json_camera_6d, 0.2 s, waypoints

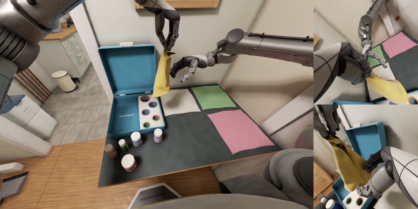R 100 -138 506, -66 75 7, -59 -58 56, 49, tips 13 18 134, 25 84 135, 7 84 136, -11 84 131. L 37 -222 400, 5 68 73, -95 25 -17, 0, tips 19 -50 132, 25 -58 135, 6 -58 135, -11 -54 131. Base. Head -12 46. Camera 542, 0 -69 -72
{"right": {"position": [0.100, -0.138, 0.506], "rotation": [-0.461, -0.325, -0.825, -0.593, -0.579, 0.560], "gripper": 0.049, "thumb": [0.013, 0.018, 0.134], "index": [0.025, 0.084, 0.135], "middle": [0.007, 0.084, 0.136], "ring": [-0.011, 0.084, 0.131]}, "left": {"position": [0.037, -0.222, 0.400], "rotation": [0.302, 0.690, -0.658, -0.952, 0.255, -0.169], "gripper": 0.000, "thumb": [0.019, -0.050, 0.132], "index": [0.025, -0.058, 0.135], "middle": [0.006, -0.058, 0.135], "ring": [-0.011, -0.054, 0.131]}, "base": [0.000, 0.000, 0.000], "head": [-0.202, 0.799]}

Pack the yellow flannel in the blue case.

{"right": {"position": [0.095, -0.135, 0.506], "rotation": [-0.435, -0.320, -0.842, -0.634, -0.555, 0.539], "gripper": 0.050, "thumb": [0.013, 0.018, 0.134], "index": [0.025, 0.084, 0.135], "middle": [0.007, 0.084, 0.136], "ring": [-0.011, 0.084, 0.131]}, "left": {"position": [0.037, -0.222, 0.400], "rotation": [0.302, 0.690, -0.658, -0.952, 0.255, -0.169], "gripper": 0.000, "thumb": [0.020, -0.062, 0.126], "index": [0.023, -0.048, 0.130], "middle": [0.006, -0.052, 0.132], "ring": [-0.011, -0.054, 0.131]}, "base": [0.000, 0.000, 0.000], "head": [-0.203, 0.799]}
